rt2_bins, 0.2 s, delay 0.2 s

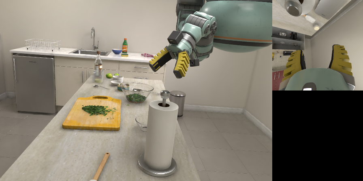R -2 462 371, 2 71 -71, -100 3 0, 67. Camera -409 993 504, 67 -68 -29, -70 -71 7

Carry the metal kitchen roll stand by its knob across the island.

0 128 128 128 128 128 128 62
